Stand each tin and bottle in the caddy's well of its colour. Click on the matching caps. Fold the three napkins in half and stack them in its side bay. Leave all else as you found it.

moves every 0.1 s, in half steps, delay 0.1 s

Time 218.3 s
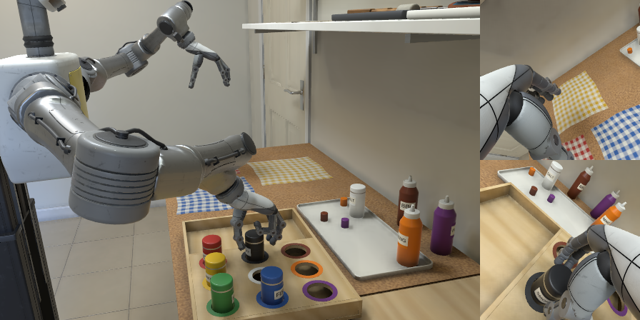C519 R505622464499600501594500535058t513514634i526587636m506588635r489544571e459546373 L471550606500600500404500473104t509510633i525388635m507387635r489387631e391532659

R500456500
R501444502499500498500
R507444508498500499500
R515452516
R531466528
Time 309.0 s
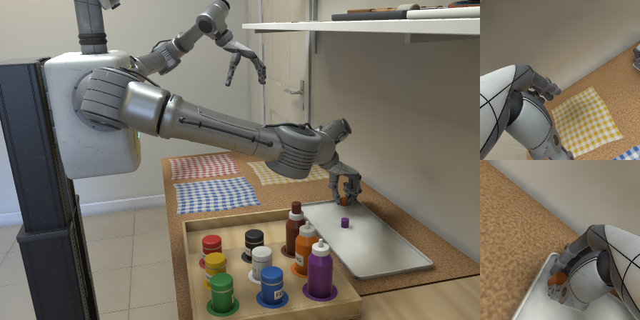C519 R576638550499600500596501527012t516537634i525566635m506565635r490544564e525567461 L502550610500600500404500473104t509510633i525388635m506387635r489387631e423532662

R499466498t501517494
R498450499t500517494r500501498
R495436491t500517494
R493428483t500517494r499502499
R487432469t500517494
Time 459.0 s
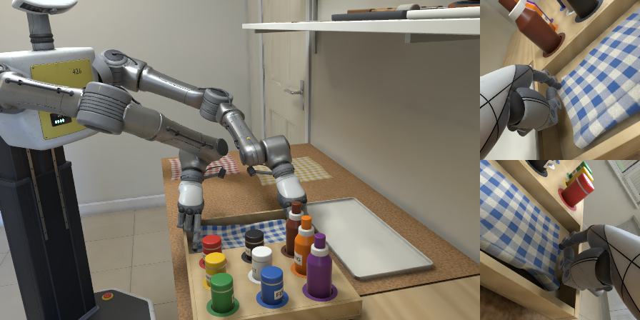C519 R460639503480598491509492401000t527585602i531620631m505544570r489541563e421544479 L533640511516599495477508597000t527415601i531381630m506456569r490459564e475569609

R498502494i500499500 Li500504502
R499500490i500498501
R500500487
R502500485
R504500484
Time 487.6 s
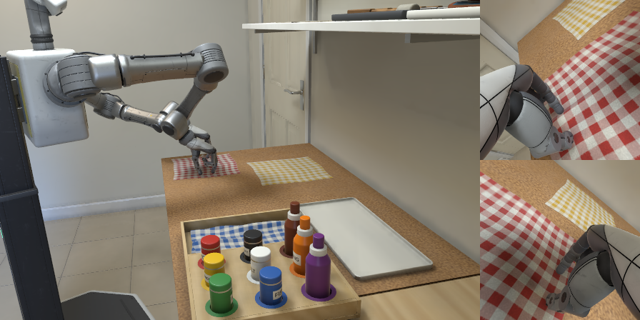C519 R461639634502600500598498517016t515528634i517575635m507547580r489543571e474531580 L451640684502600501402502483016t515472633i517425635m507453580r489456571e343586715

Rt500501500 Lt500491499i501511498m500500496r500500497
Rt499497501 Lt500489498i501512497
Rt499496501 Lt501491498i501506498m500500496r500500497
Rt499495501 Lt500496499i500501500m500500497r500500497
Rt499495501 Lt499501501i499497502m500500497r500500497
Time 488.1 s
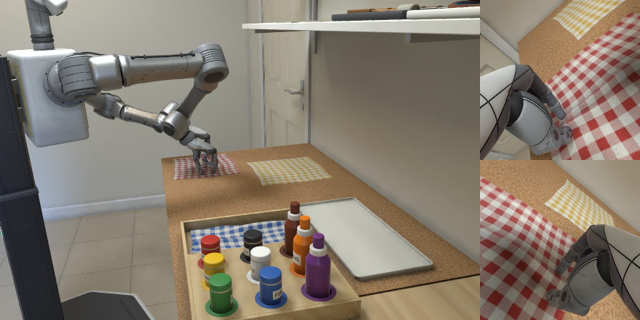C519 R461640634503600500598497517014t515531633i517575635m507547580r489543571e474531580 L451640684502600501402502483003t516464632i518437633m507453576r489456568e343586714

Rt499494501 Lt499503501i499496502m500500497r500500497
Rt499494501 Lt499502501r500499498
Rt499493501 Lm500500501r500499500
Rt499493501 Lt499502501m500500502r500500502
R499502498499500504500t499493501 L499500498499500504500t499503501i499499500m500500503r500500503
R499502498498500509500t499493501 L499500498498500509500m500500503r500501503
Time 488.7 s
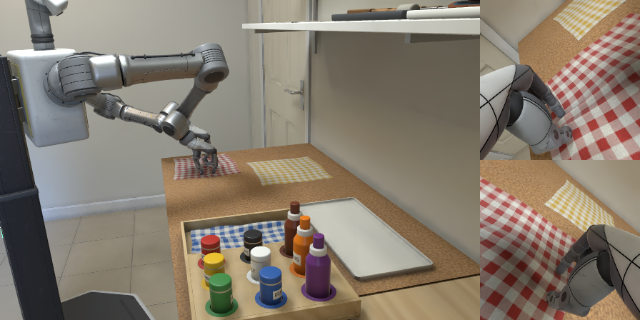C519 R461640634502600500598498517016t515529634i517575635m507547580r489543571e474531580 L451640684502600501402502483006t516465633i517433635m507453574r489456566e343586714

R499502498499500511500t499493501 L502500499497500511500m500500503
R499502496497500511500 L500500500497500511500i500499501r500500502
R499502498499500511500t500502500i499499500 L500500500498500509500t499504500i499495501m499500502r500500503
R499504498t501504499 Lt499506500i500491501m499500502
Rt501504499 Lt499505500i499490500m500500502
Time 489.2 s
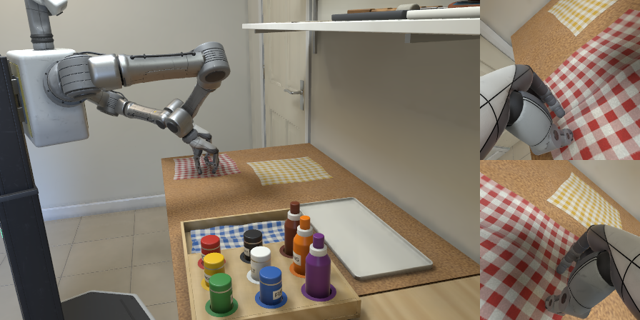C519 R461639634494600500598506517022t514523635i516575635m507547580r489543571e475530577 L451639684494600498402494483011t515470634i517432635m507453578r489456570e347583715

Li499489501m500500502
Rt500501500 L499502498i499490501
Li499490502
R497504497i500498500 L499504498i498490502
Li498489502
hold
R497502497 Li498488502
R494502495 L498504499
R490504495i500497500 L493504498i498487502
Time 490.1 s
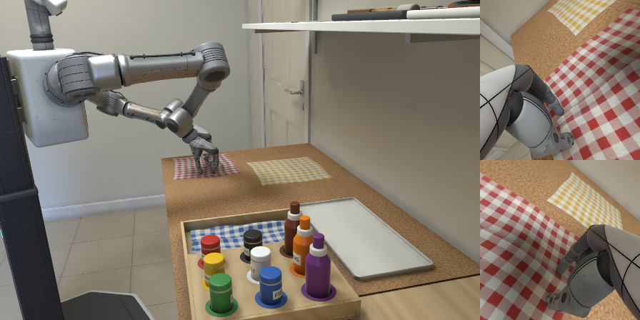C519 R461639634494600500598506517019t515527634i516576636m507547580r489543571e476530577 L451639684494600499402494483017t515474634i517428635m507453580r489456571e347583715

R486502496 L491504497i498487502
R484502494i500496500 L489504497
R484502496i500495499 L487504498
R484502496i500494499 L487504498
R486502496 L489506499i499494500
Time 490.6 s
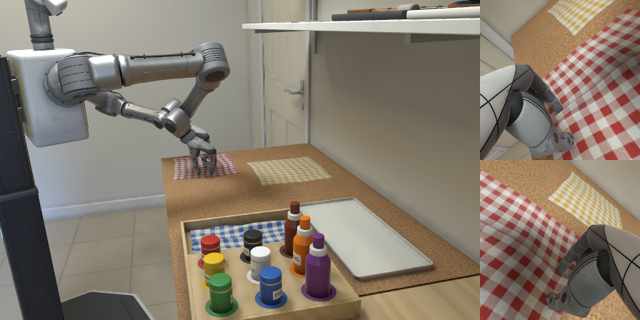C519 R459639634494600500598506517019t515526634i516576636m507547580r489543571e475531577 L448639683495600498402495483021t515474634i515420636m507453580r489456571e345583716

L492506500i500497500
Li500500499
R496500499 Li500503500
Li500505500
Ri501496499 Li500506500
Li500507499
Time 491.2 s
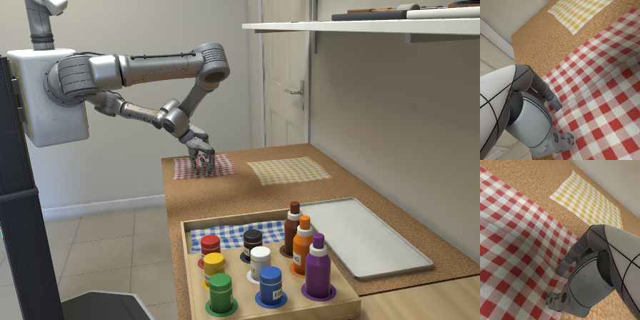C519 R457639633494600499598506517018t515526634i516574635m507547580r489543571e475531578 L448639683495600499402495483022t515474634i516417636m507453580r489456571e344583716

Li500509499
Ri500499500 Li501510499
L496504499i501511499
Ri500500501 Li501511499
Ri500501500 Li501511499
R499500498
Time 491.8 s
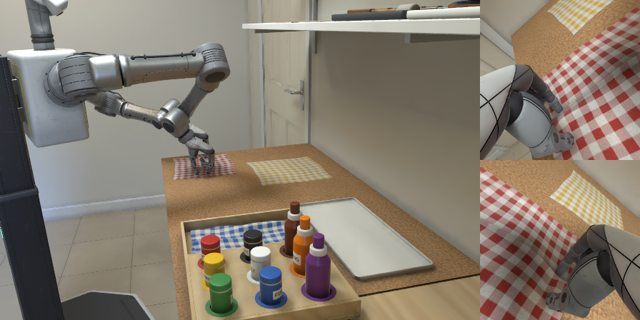C519 R457639633494600499598506517017t515526634i517572635m507547580r489543571e475531578 L448639683495600499402495483020t515474634i516423636m507453580r489456571e344583716

Ri499501500 Li501508498
Lt500501500i501508498
Rt500503500i500499500 Li500503499
Rt501509499i501494499m500500498r500500498 Lt500496500i500503500
Rt501513497i501489497m500500496r500500497 L498502499t501490498i501507498m500500497r500500497
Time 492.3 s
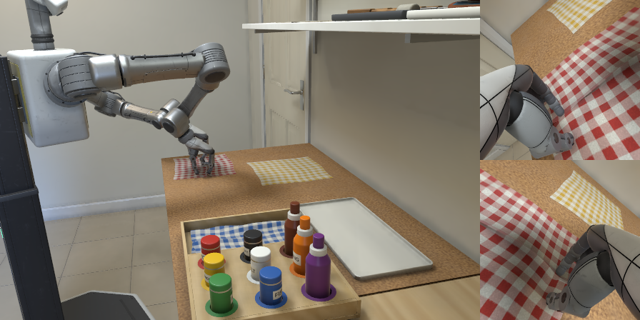C519 R457639634494600499598506517016t515527634i516572635m507547580r489543571e475531578 L447639684494600498402494483017t514474634i517430635m507453580r489456571e344583716

R498502499t501510498i501490498r500500497 Lt501485497i502513497
Rt500503499i500497499m500500497r500500497 L498504499t500502501i500496501m500500501r500500501
Rt499492502i499509502m500500502r500500503 Lt499506502
R499498498 Lt499507502i498489503
Rt499495502i499506502m500500504 Lt500501500i498490502
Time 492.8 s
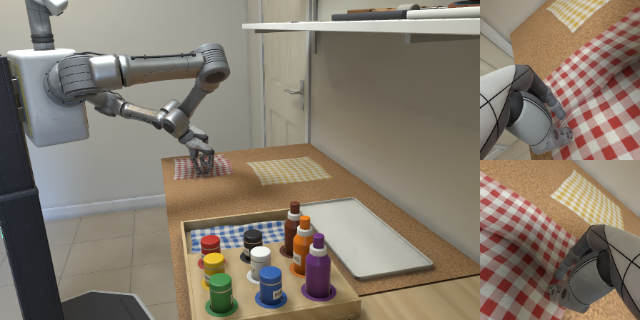C519 R457640633494600499598507517003t516536632i517565634m507547576r489543568e475531578 L447640683494600498402494483008t515469634i518436633m507454579r489456571e344583716

R501502498t500501500 Lt501496499i499496501
Rt500507499i500496500m499500500r500500499 Lt500499500i498494502
Rt501512497i501491498m500500496r500500497 L500504500i498493502
R499502498t500498501i499502501m500500501r500500501 L500502500i498491502
Rt499497501i499501500m500500502r500500501 Lt500499500i499494502
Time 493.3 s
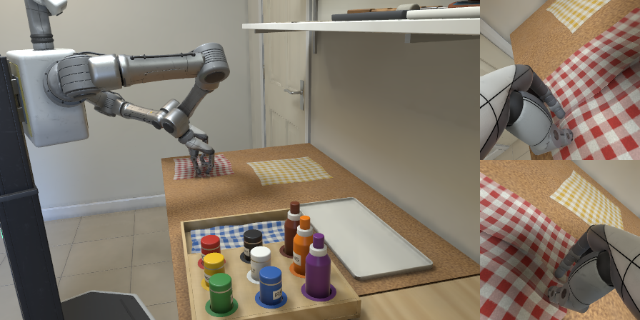C519 R457639633494600500598506517003t517538633i517567635m506547578r489543570e475531578 L447640683494600498402494483009t515469634i517435634m507453580r489456571e344583716

Rt499494502i499505502 Lt501494499i500499501m500500499r500500499
Rt499500500i500502501 Lt501487497i501506499m500500497r500500497
Rt500506499i500497500m500500499r500500499 Lt502479494i502515495m500500496
Rt500501500i499503501m500500501r500500501 Lt502482494i503516494r500500497
Rt500499500i499504501 Lt500493497i501508497m500500497r500500497
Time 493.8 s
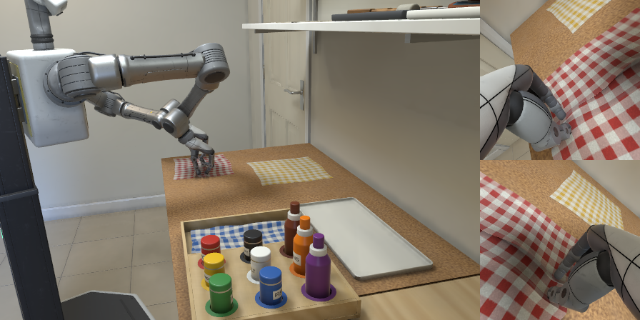C519 R457640633494600499598506517004t516535634i517564635m507547580r489543571e475531578 L447640683494600498402494483000t517457632i518440633m507453577r489456569e344583716

Ri499506502m500500501r500500501 Lt499502501i500500501m500500497r500500497
Ri499506501 Lt499504501i499498501m500500497r500500497
Rt500499500i499507501 L498502499t499504502i500497502m500500497r500499497
Ri499507501 Li499497501m500499498r500499499
Ri499507502 Lt499502501i499496501m500500501r500499501
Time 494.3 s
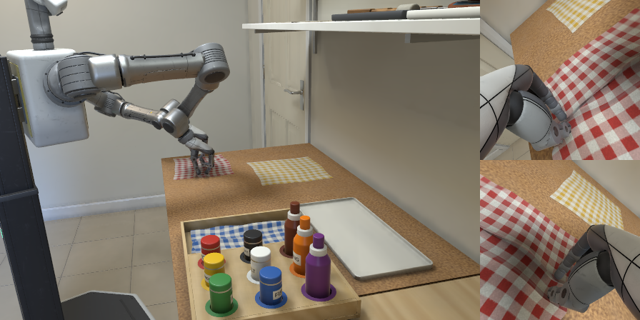C519 R457640633494600499598506517005t516535634i517565635m507547581r489543572e475531578 L447640683494600498402494483000t517460633i518440634m507453573r489456564e344583716

Lt499505501i498491502m500500508r500501506
R499500498i499507502 L499498498i498490502r500501506
Ri498508502 Li498489503r500501506
L502500499i498490502r500500503
Lt500501500i499491502
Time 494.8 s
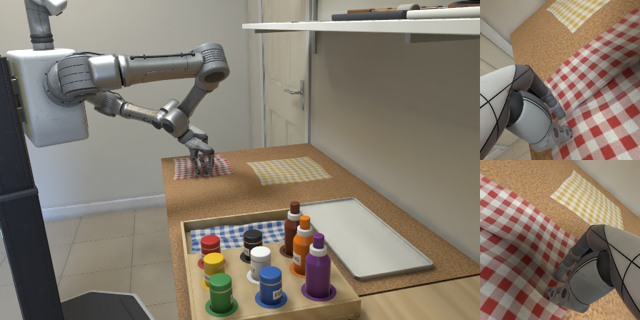C519 R457639633494600499598506517006t516534634i517566635m507547581r489543572e475531578 L447640683494600498402494483005t516465634i517436635m507453580r489456570e344583716

Ri499508501 Li498490502
Li498490502
R501502498501500496500 L500500500501500496500i498489502
R499500498501500489500 L500500500503500491500
R498502499500500487500 L498500499504500486500i498491502
R496502499502500485500i499504501 L497502497502500485500
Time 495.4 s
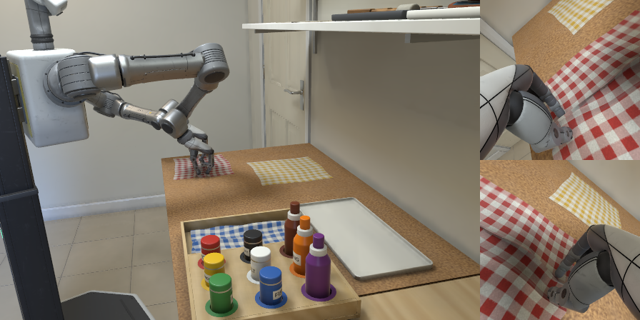C519 R457639633498600500598502517008t516534634i516571636m507547581r489543572e474532580 L447639683498600500401498483008t516466634i516431636m507453580r489456572e341585715

R498502499503500489500 L497502497501500489500i499495501
Ri499501500 Li499497500
Ri500497499 Li500502499
Ri501495499 Li501506499
Rt500501500i501494499 Li501506499
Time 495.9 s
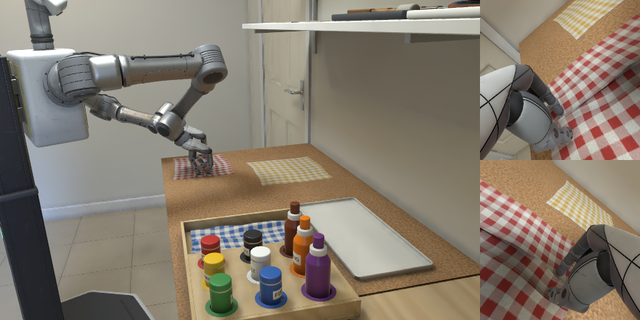C519 R457639633504600501598496517009t516534634i516572636m507547581r489543572e473532582 L447639683504600501402504483010t516466634i516426637m507453580r489456572e339587715

Rt500505499i501491498m500500498r500500498
Rt501510498i502489497m500500496r500500497 L499502498
Rt500510497r500500497 L499504498i500501500
Rt500505499i500497499m500500496r500500497
Rt499499501i499502501m500500497r500500497 L499504498
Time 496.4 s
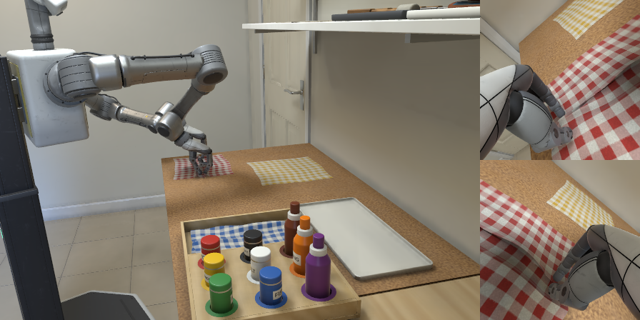C519 R457640633504600501598496517000t517541632i518559633m507547577r489543569e473533582 L447639683504600500402504483007t516466634i517432636m507453580r489456572e339587715

R502500499t499497501i499503501m500500497r500500497 L502504499
R504502499t499497501m500500497r500501497 L504504499
R508502500m500500499r500501499 L508504500
R508502500t499492502i499506502m500500503r500500506 L508504500
R510502499t499492501m500500504 L509506502
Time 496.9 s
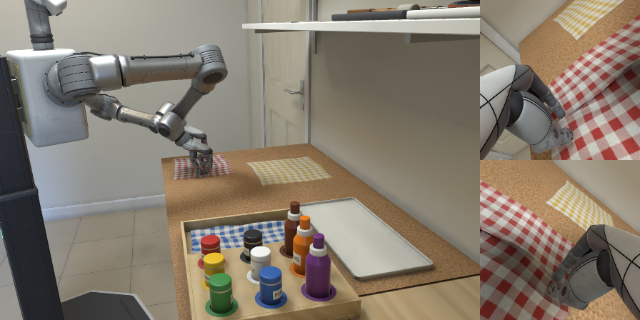C519 R458640634504600501598496517000t517540633i517561634m507547573r489544565e473532582 L448639683504600500402504483010t515468635i517433636m507453580r489456572e340587715

Rt499493501i499505501 L507506502t501496500
Rt499494501m500500502 L504506501t501494500
R501504498m500500502 L502506501t502492499
Rm500500502 Lt502490499
Rm500500502 Lt502489498
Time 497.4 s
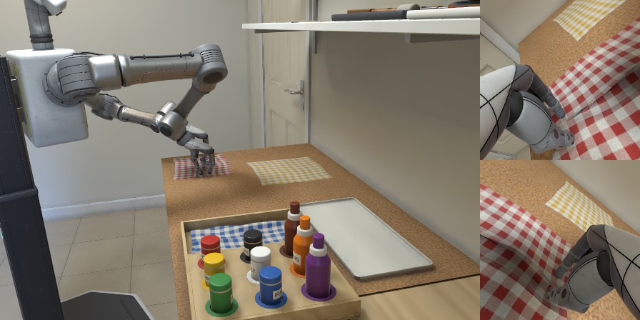C519 R459639634504600501598496517007t516534634i516567636m507547578r489544571e474532582 L449639683503600500402503483013t515472636i517433636m507453580r489456572e341587715

R499502496498500501500t499493501i500503500 L500506500t502490498i500498500
R497500497497500503500 L498504501502500501500t502490497
R493496498498500507500t499492501 L496502499502500506500t502489497i500499500
R491494497498500509500t498491501i499503500 L493498498500500506500t501495498i499496500
R493492496498498509500t499495500 L491494497498500509500t500498499i499498500
R493492496499498511500i500505500 L491494497498500509500t499509501i500495500
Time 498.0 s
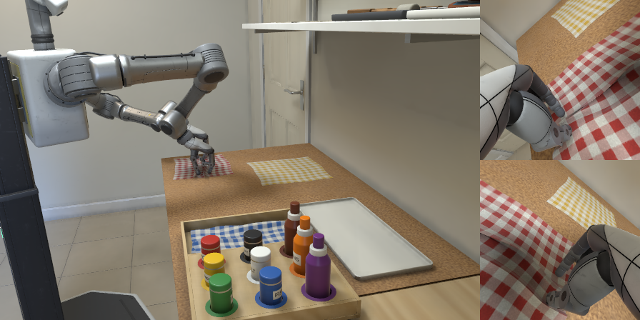C519 R458639634500600499599500517016t515526635i516570636m507547580r489544571e474531581 L448639684500600500401500483005t517462633i516430636m507453580r489456572e342586715

R493494498498500509500t500503499i500502500 L493494496500500508500t499507501i500499499
R493498498t500500499i500505500 L493496496t498510501i500496500
R491500497499500502500t500501500i500502500 L493498496499500502500t499504501i500499500
R491500497501500502500t499496500i500505500 L491500497t499505500i500496500
R491502497t500498500i500502500 L491500497t500502500i500499500
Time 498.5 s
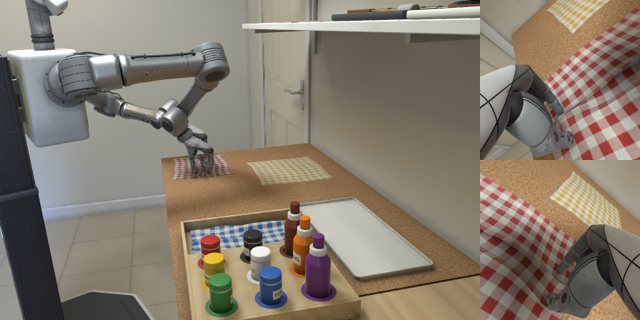C519 R456638633494600498598506517020t514526634i516576636m507547580r489544571e475530579 L446639683494600500402494483017t515472634i516426635m507453580r489456572e343584716

R491502497t499495500i500505500 L491502497t499505500i500495500
R493504496t499495500i500505500 L491502497t499507500i500493500
R495504497i500505500 L493504498t499507500i500493500
L495506497i499493500
R498502499 Li500494500
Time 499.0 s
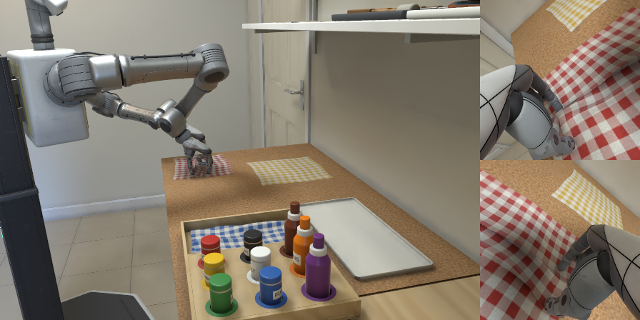C519 R454639633494600499598506517029t513519634i516582635m507547580r489544571e475531579 L444639683494600499402494483027t514480634i516420635m507453580r489456572e341584716

Rt500499500i500502500
Li500494501
hold
Li500493501
L501504498
Ri500502500 Li500492501
L501502498
R502500499 L502502499i500491501
R504500499 L506504500
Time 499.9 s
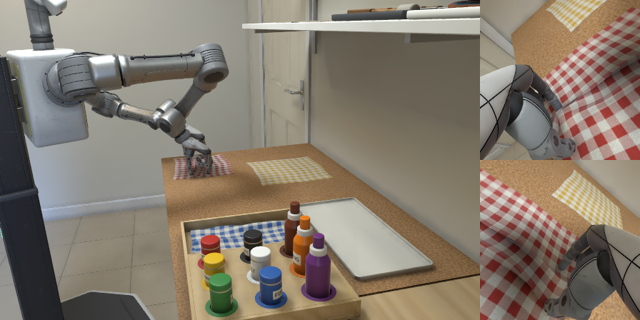C519 R454639633494600499598506517031t513518634i516583635m507547580r489544571e474532580 L444639683495600499402494483030t513482634i516418635m507453580r489456572e341584716

R508502500 L508504500i499491501
R510502499i500502501 L512502499
R513502500 L515502500i499489501
R513502500i500505501 L517504501i499490500
R515502500i499508501 L517504501
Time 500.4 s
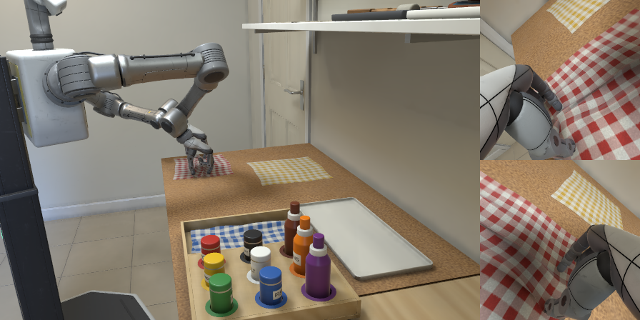C519 R456639633494600498598506517029t513518634i517579635m507547580r489544571e475531579 L446639683494600499402494483031t513482634i516417636m507453580r489456572e343584716

R515502500i499509501 L517504501
R517502501i499509501 L518504503
R517502501i499510500 L518504503
R517502501i499510500 L518504503i500492500
R516504499i499510500 L517504501
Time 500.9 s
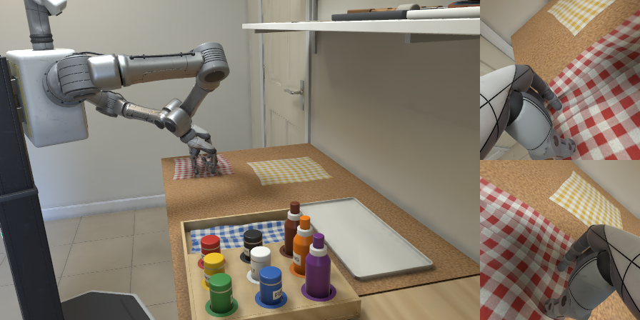C519 R459639634494600498598506517030t513518634i516582635m507547580r489544571e475531578 L450639684494600499402494483031t513482634i516416636m507453580r489456572e346584715

R515502500 L517504501
R515502500 L515504502i500492500
R513502500i500508500 L513504502
R510504499 L513504500
R508504500 L510504499
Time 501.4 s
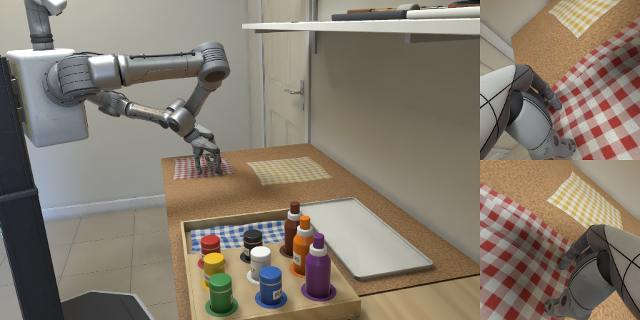C519 R462639635494600499598506517032t513518634i516585635m507547580r489544571e476530576 L454639684494600499402494483031t513482634i517416635m507453580r489456572e349584714

Ri500506501 Li499492500
hold
hold
hold
R504500499t500501500i499503500 L502500501t500499500i500496501
R504498499t500504500i500496500 L504496501t500497499i500502500
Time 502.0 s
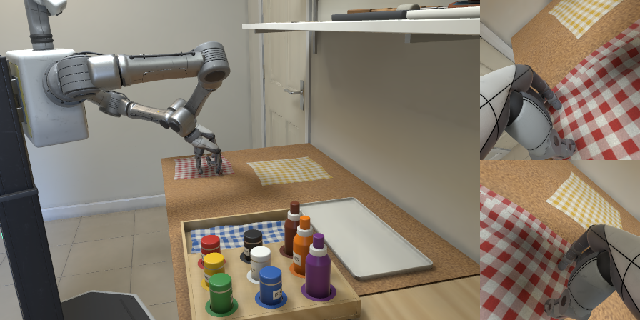C519 R463639635494600499598506517031t513518634i516583636m507547580r489544571e476530576 L455639684494600499402494483032t513482634i516416635m507453580r489456572e350584713

R504494499t501514498i501485498m500500498r500500498 L504494501t501486498i501513498m500500498r500500498
Rt501519496i502479496m500500496r500500497 L501494498t501481496i502520496m500500496r500500497
R495492497501500498500t502525493i503475493r500500497 L495492497t502474493i503526493r500500497
R491494497t499494502i499506502m500500503r500500502 L491494497501500498500t499507502i499494502m500500502r500500502
R491498497t498488504m500500502 L489498497t498513504i498488504m500500502
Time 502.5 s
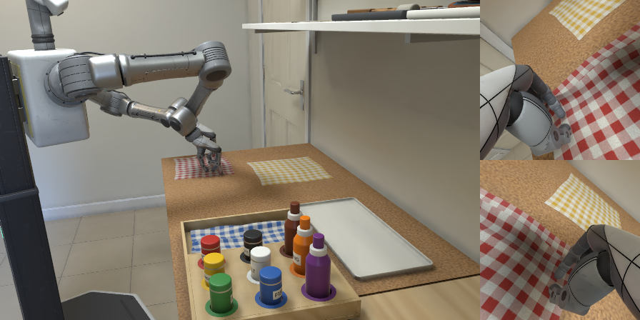C519 R464638635495600499598506517000t517541630i519560631m507547576r489544568e476529576 L455638685494600499402494483000t517459629i519439630m507453576r489456569e351583714

R493502498501500498500t498487504i498513504m500500502 L491502497501500498500t498513504i498488504m500500502r500500502
R496504499m499500501 L495504497m500500501
R498506499499500498500 L498506499499500498500
R499506498499500498500 L499506498499500498500
R498506499 L499504498501500498500
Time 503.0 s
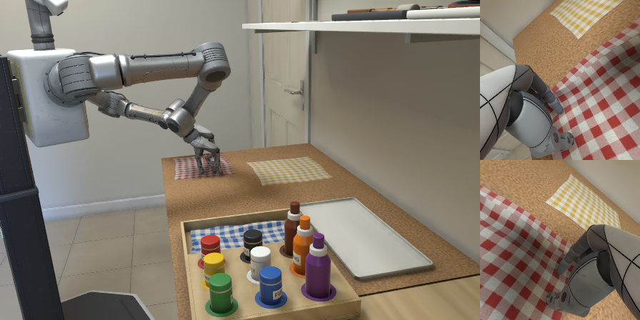C519 R463639635496600499598504517018t515527634i516575636m506547580r489544571e476530577 L454639685496600500402496483018t515473634i516425635m507453580r489456571e348584714

R498504499501500498500
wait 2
L498502499
R499502498 L498504499
Ri500501500
hold
R498500499
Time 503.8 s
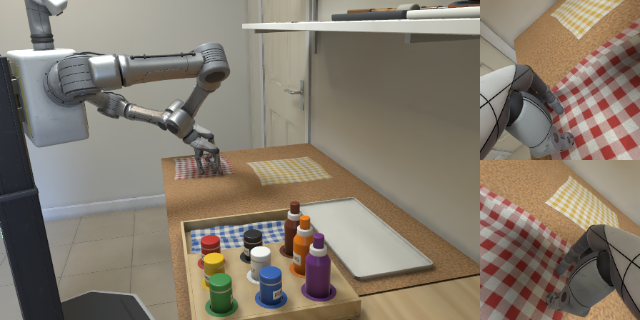C519 R463639635498600500598502517018t515527634i516574635m506547580r489544571e475531578 L454639684498600500402498483018t515473634i516425635m507453580r489456571e348585713

R496500499 L495502497
R493502498 L493502498
R491500497 L491504498
R491500497 L489504497
R491502497i500498500 L489504497i500503500
R489502497i500497500 L489504497
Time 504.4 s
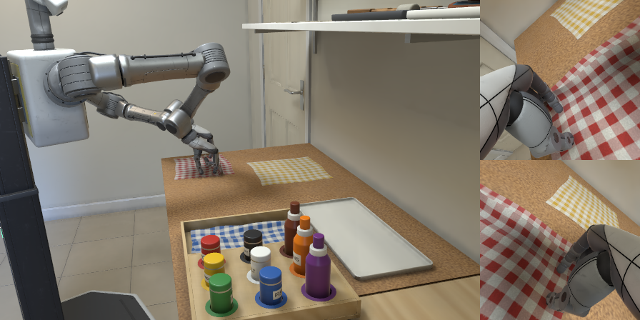C519 R461639634498600500598502517020t515527634i516578636m506547580r489544571e475531578 L453639684498600500401498483020t515473634i516421636m507453580r489456571e347585714

R489500497i500495499 L489504497i500507499
R491502497 L489504499i501508499
R493500498i500495499 Li501509499
L494504500i501508499
R498500499 Li501508499
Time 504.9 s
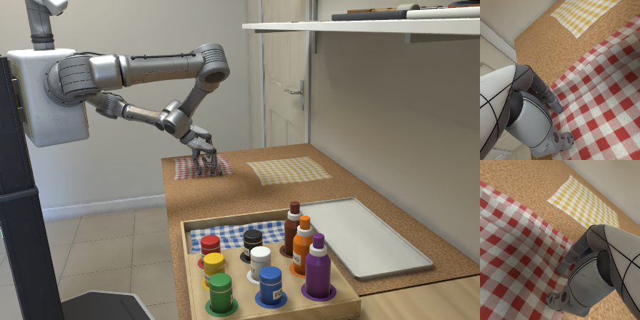C519 R460639634498600500598502517018t515527634i516574635m506547580r489544571e475531579 L452639684498600500401498483019t515473634i516423636m507453580r489456571e346585714

hold
Ri500498500 Li501507499
hold
Rt500501500i500499500 L495504497i501503499
R495500497t501507499i501495499m500500499r500500499 L493504498t500496499i501506499r500500499
R493502498t501514497i501488497m500500497r500500497 L491504498t501490498i502511498m500500497r500500497
R493502498t502520494i503481494m501500496 L491504498t501483496i502519495r500500497
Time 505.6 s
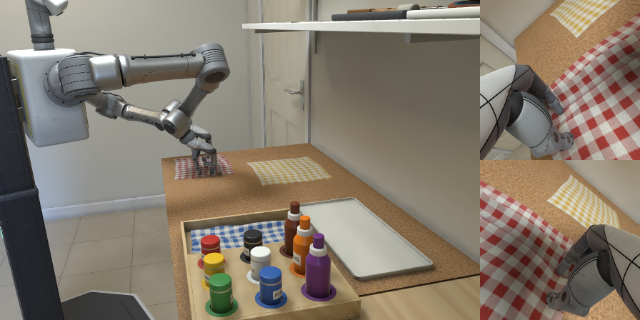C519 R459639634498600500598502517016t515528634i516574635m506547580r489544571e475531579 L451639684498600500402498483017t515473634i516426635m507453580r489456571e345586714

R493500498t502523492i503476492m500500497r500500497 L491504497t501482495i503521494m500500496r500500497
R493498498t500515495i502485495m500500497r500500497 L493502496t501482494i503519493m500500497r500500497
R493498498t500514495i502487496m500500497r500500497 L493500498t500487496i502512496m500500497r500500497
R495500497t500512496i502490497m500500497r500500497 L493502498t500489497i501509497m500500497r500500497
R495502497t500511497m500500497r500501497 L494502495t500489497m500500497r500499497
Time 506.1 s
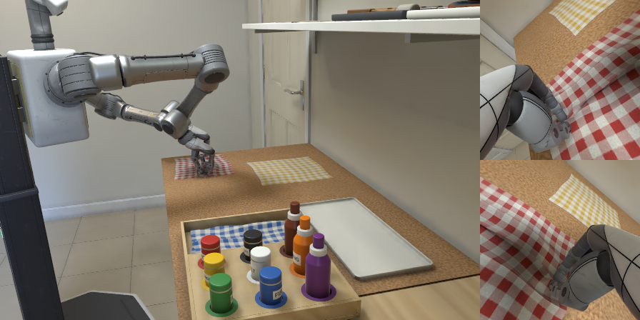C519 R458640634497600500598503517000t518543631i518558632m507547574r489544566e475532579 L449640684497600500402497483000t517459631i519443632m507453574r489456566e344586714

R494502495t500508498i501494498m500500497r500501497 L494502495t500492498i501506498m500500497r500499497
R493502496t500507498m500500497r500501497 L493502496t500494498m500500497r500499497
R493502498t500505499i500496499m500501497r500501497 Lt500495499i501505499m500500497
R493500498t499502500i499498500 L493504498t499497500i500503500m500499497r500499498
Rt499499501i499500501m500502499r500501499 Lt499499500i500502500
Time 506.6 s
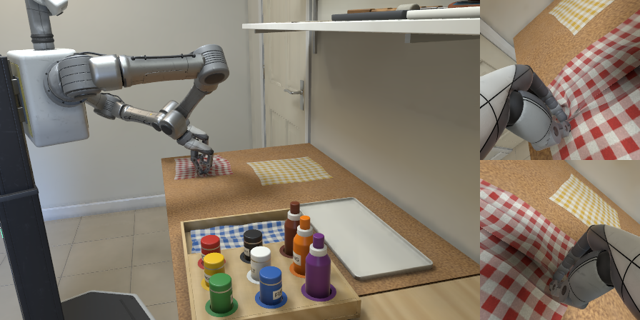C519 R457640634498600500598502517000t518544632i518558633m507547569r489545561e474532580 L449640683497600500402497483000t517458632i518442633m507453570r489455561e343586714

Rt499498501i500501501m500501501r500500501 Lt499500500i500501500r500499499
Rt499498501i500501501m500500502r500500502 Lt499501500i500500501m500500501r500500501
Rt499493502i499506502m500497509r500496508 Lt499502501i500499501m500501503r500500503
Rt499493501i499508502m500499510r500496508 Lt499503501i500498501m499501505r500501504
Ri498509502r500498507 Lm499501505r500501504
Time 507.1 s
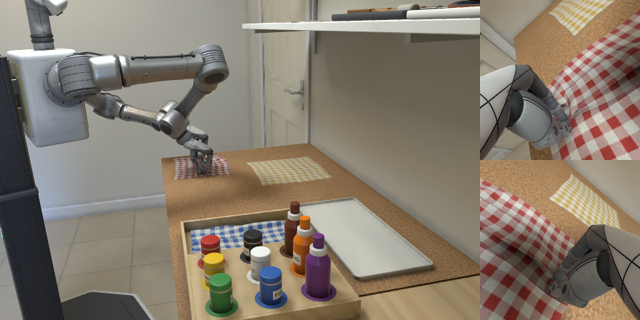C519 R456640634498600500598502517000t517541634i518560634m507547571r489545564e474532580 L448640683498600500402498483000t517459633i518441634m507452569r489454561e343586714

Rt499496500i498509501m500501504r500501504 Lt499504501i499493501m500502506r500503508
Rt500498500i498509501 Lt499504501i498492502m500502505r500502507
Ri498509502 Li498491502m500501504
Ri498509502 Lt499504501i498490502
Lt499504501i498489502m500499502
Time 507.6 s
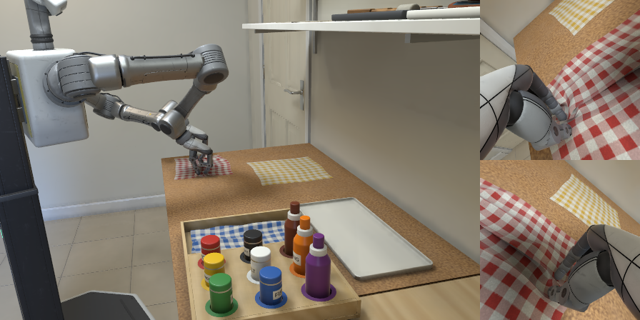C519 R456640634498600500598503517004t516536634i517564634m507547580r489543571e474532580 L448640683497600500402498483000t517462634i518440634m507455577r489457571e343586714

Li498489503
Ri498509502 Lt499505501i498489503
Li498488503m500499501
L500506500t500498501i499495502
Ri498509502 Lt501495500i500501501
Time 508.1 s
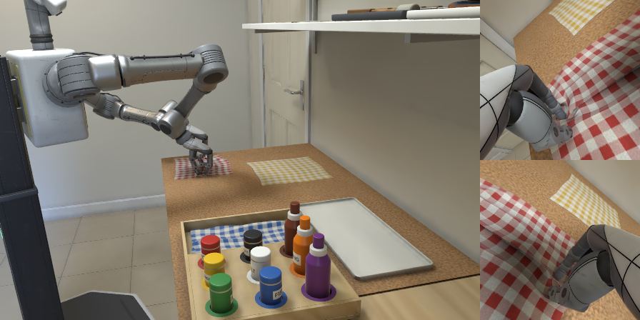C519 R456640634498600500598502517005t516535634i517565635m507547580r489543571e474532580 L448640683497600500402497483003t516465634i517438635m507453580r489457571e343586715

Lt501494500i500502501
Ri498510502 L500506500t501492499i500503500
Lt501493499i500504500
Lt501494500
Ri498511503 Lt501495500i501504500
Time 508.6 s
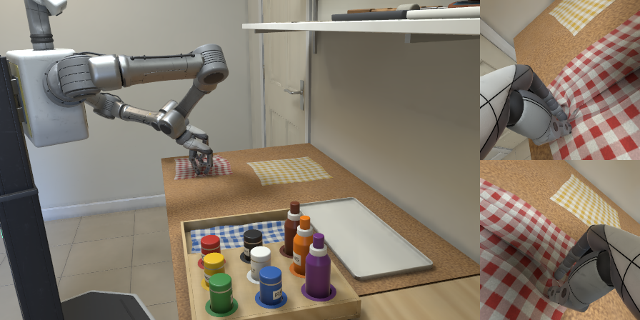C519 R456640634497600500598503517005t516535634i517565635m507547580r489543571e474532580 L448639683498600500402498483000t517458635i518441636m507453580r489457571e343586715

Lt501494499i501505499
Lt501495499i501506499
Lt502486496i502511496m500500499r500499499
Lt503474490i504523490m500500497r500500497
Ri498512502 Lt505463482i507534482m500500496r500500497
